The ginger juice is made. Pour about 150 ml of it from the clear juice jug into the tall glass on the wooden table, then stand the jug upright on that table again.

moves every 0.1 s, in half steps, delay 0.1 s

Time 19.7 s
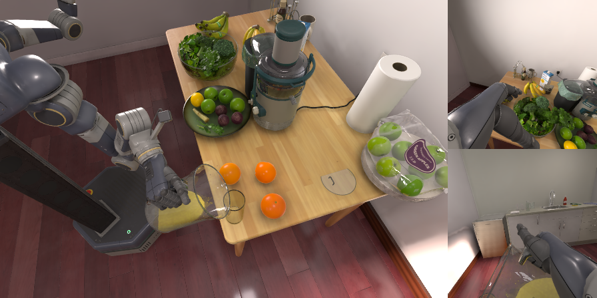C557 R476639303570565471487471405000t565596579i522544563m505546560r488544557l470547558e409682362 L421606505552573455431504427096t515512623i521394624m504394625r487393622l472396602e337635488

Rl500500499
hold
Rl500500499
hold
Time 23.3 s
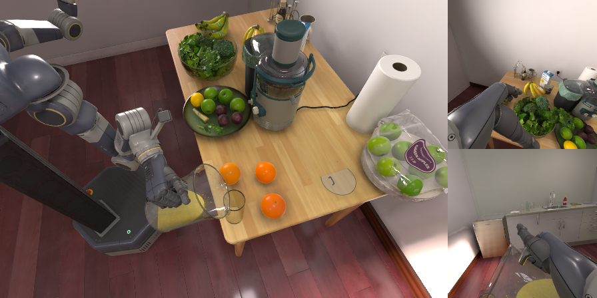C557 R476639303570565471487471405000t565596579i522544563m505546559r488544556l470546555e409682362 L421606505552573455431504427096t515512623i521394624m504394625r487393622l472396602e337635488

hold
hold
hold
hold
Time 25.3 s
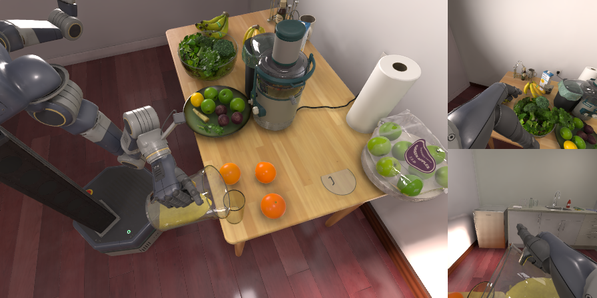C557 R479643304558577474496471404000t565595579i522544562m505546559r488544556l471546555e416680362 L421606505552573455431504427096t515512623i521394624m504394625r487393622l472396602e337635488

R505502503500496512500
R502498502502498512500
R502494502502500510500
R502494502500500510500
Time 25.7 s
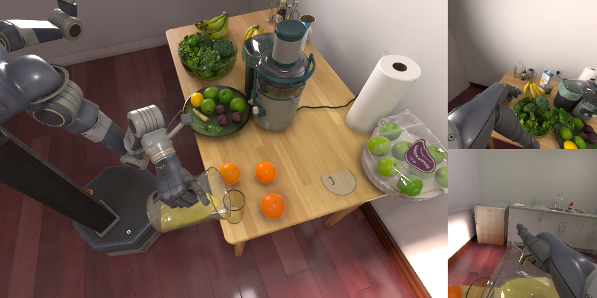C557 R481644305553581476500471404000t565596579i522544562m505546559r488543556l471546555e419679361 L421606504552573455431504427096t515512623i521394624m504394625r487393622l472396602e337635488

R502492502499498508500
R502492502499500508500i501501497
R500494502499500508500
R500492502499500506500
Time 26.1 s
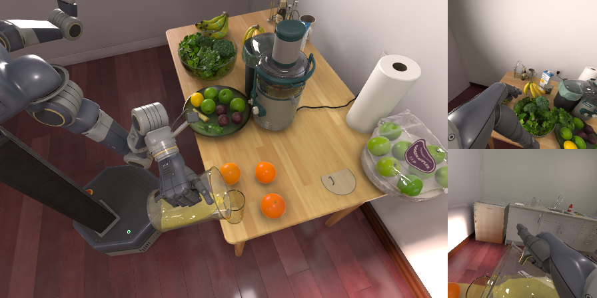C557 R482644305549584475502470405000t565596579i522544562m505546559r488543556l471546555e422677361 L421606504552573455431504427096t515512623i521394624m504394625r487393622l472396602e337635488

R500492500501500506500
R498494500501500506500m500502497
R498494500
R498494500501500504500
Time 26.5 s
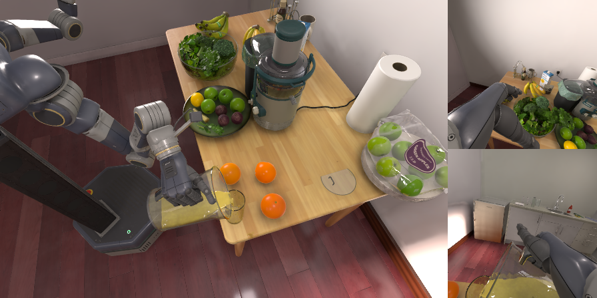C557 R482644305547585475503470405000t565596579i522544562m505546559r488543556l471546555e423676361 L421606504552573455431504427096t515512623i521394624m504394625r487393622l472396602e337635488

R498494500
R496494501499500504500
R496494501
R498494500
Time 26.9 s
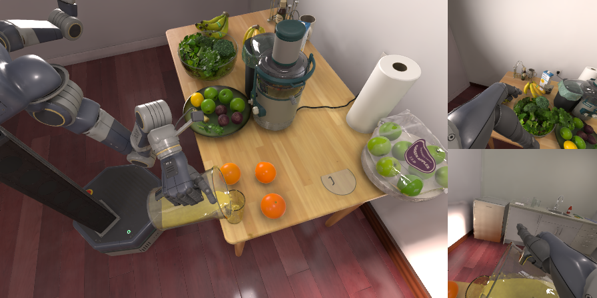C557 R482643305546585474503470405000t565596579i522544562m505546559r488543556l471546555e424676361 L421606504552573455431504427096t515512623i521394624m504394625r487393622l472396602e337635488

hold
hold
hold
R496494501501500504500
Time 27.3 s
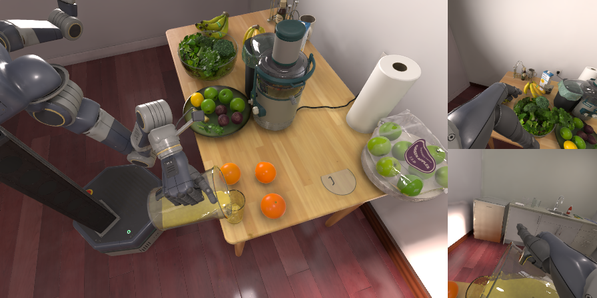C557 R483643305546585474503470405000t565596579i522544562m505546559r488543556l471546555e424676361 L421606504552573455431504427096t515512623i521394624m504394625r487393622l472396602e337635488

hold
hold
R498494500501500504500
hold
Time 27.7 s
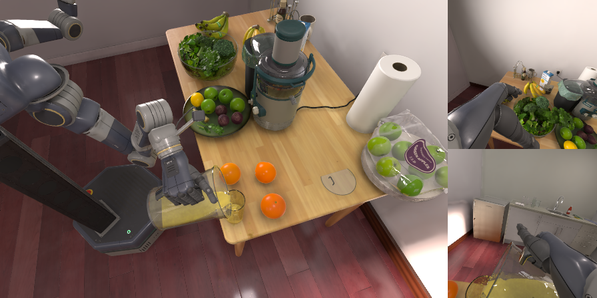C557 R483643305545586474503470405000t565596579i522544562m505546559r488543556l471546555e425676361 L421606504552573455431504427096t515512623i521394624m504394625r487393622l472396602e337635488

hold
R498496500501500504500
R498494500
hold
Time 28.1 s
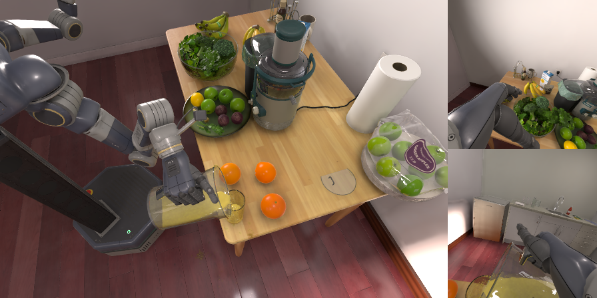C557 R483643305544586474504470405000t565596579i522544562m505546559r488543556l471546555e426675361 L421606504552573455431504427096t515512623i521394624m504394625r487393622l472396602e337635488

R496496501501500504500
R498496500
R498494500499500504500
hold
